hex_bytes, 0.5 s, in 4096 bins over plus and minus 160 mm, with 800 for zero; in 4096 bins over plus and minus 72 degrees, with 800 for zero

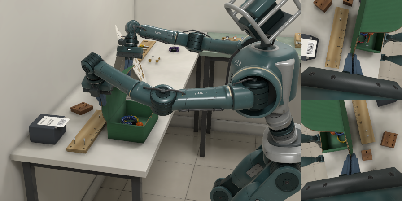R -105 753 1950, -10 91 -40, -97 -1 23, 2. L -189 754 1642, 11 91 39, 96 0 -27, 2. Base. Camera 1739, 0 41 91, 100 0 0

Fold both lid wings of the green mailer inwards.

82673580372B7FD9D3F8E81E8CA80C8C57F9641FFF800800800
